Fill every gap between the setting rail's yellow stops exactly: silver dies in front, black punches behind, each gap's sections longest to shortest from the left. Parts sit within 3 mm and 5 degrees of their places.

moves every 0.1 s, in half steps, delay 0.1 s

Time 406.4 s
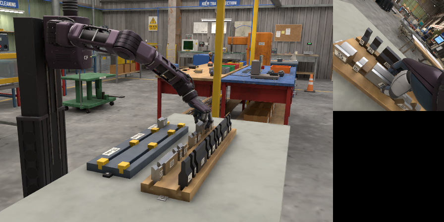C513 R539583557499600500592501462020t513522604i521554606m506555606r492534548l482534543e465505537

R489488506
R475482508
R457476508500502500500r500501499
R440474506
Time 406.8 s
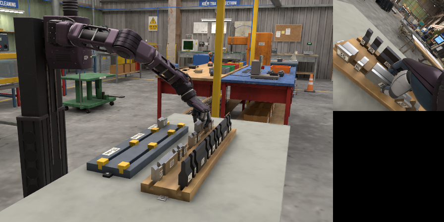C513 R535582558500600500592500462020t513522604i521554606m506555606r492535547l482535542e464502534

R427474496
R415478486500502500500
R412484476
R413488470
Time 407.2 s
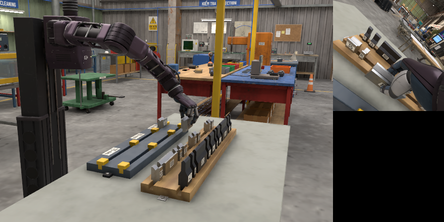C513 R520578556500600500592500460020t513522604i521554606m506555606r492536547l482535542e457498521

R414492465
R414494465
R413496470498502502500
R416496479
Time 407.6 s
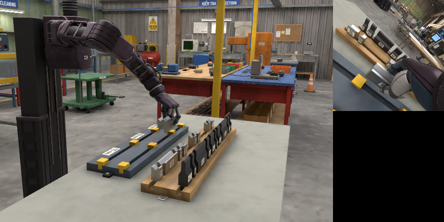C513 R502578548500600500592500460020t513522604i521554606m506555606r492536547l482535542e445498509

R427498498
R440502516
R456508532500502500500
R467512541
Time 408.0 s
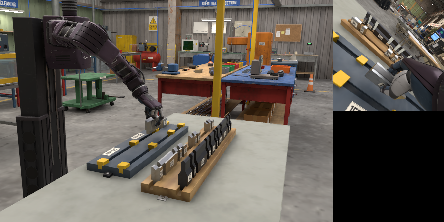C513 R487579548500600500591500459020t513522604i521554606m506555606r492536547l482535542e441501506

R478518531t505531487m499484493
R488518516
R495510505
hold
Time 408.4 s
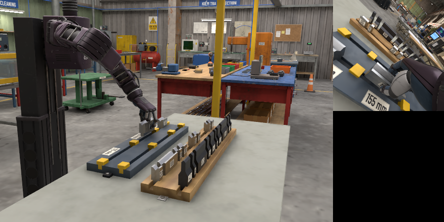C513 R484584553500600500591500459020t514522604i521554606m507555606r492536547l482535542e443505508

hold
hold
R497496505500498500500
R499500506500496502500
R499502506
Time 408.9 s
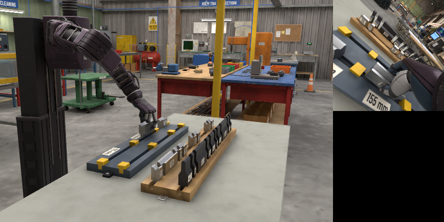C513 R484584554500600500591500459020t514522604i521554606m507555606r492536547l482535542e443505508

R499502506500498500500
R499504506e505502505
R499506504e507500507
R499504504
